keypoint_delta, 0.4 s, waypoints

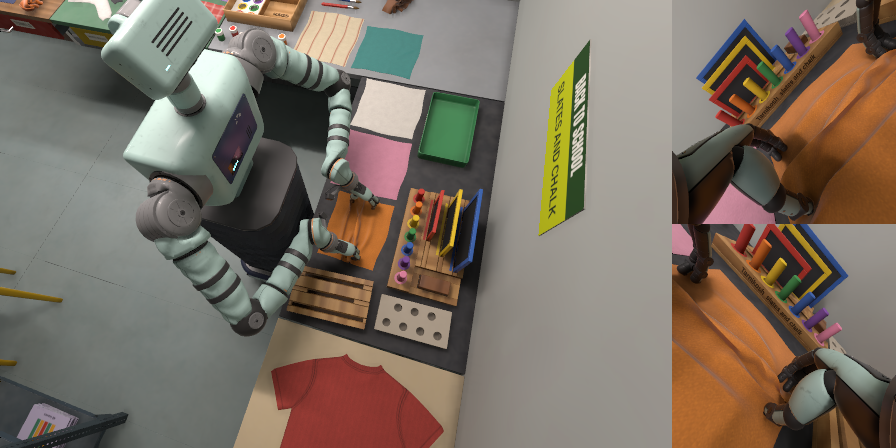R -24 1037 287, 1 100 0, 95 -1 -31, 28, tips 13 21 104, 18 63 105, 4 59 105. L 34 1037 471, 0 100 0, -95 0 31, 59, tips 12 -2 104, 18 -77 105, 3 -71 104. Base. Camera 1049, -6 93 36, 100 6 0

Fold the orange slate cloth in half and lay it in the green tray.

R500503500471500509525501492t500483500i500511500m500515500 L502504500539500487455501514t502471496i499523498m500510499 B500500500
